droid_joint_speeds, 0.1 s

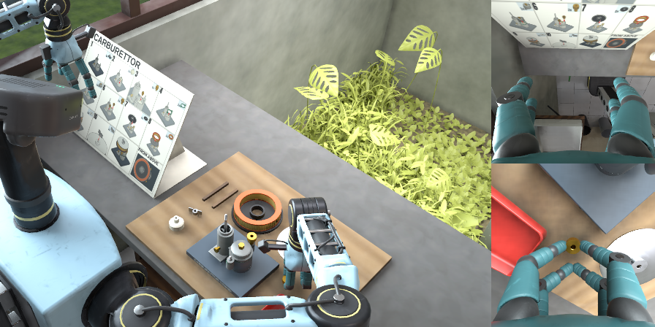R joints 98 52 -113 103 91 -73 8, 469 -228 38, 0 0 -100, 74 67 0, 16, tips 19 -16 130, 19 16 131, -19 6 127, -19 -6 127. L joints 11 106 8 106 -69 104 -72, 371 432 274, 0 0 -100, 0 -100 0, 112, tips 19 66 131, 19 -66 131, -19 -66 131, -19 66 131. Torso joints 644. Base. Camera -143 -593 1054, 55 48 -69, 69 -73 4

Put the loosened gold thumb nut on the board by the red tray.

[0.00, 0.00, 0.00, 0.00, 0.00, 0.00, 0.00, 0.98, 0.000, -0.050, 0.015, 0.000, 0.085, 0.035, 0.000, 0.035, 0.015, 0.000, -0.035, 0.015, 0.00, 0.00, 0.00, 0.00, 0.00, 0.00, 0.00, 0.00, 0.000, 0.000, 0.000, 0.000, 0.000, 0.000, 0.000, 0.000, 0.000, 0.000, 0.000, 0.000, 0.000, 0.000, 0.000, 0.00]
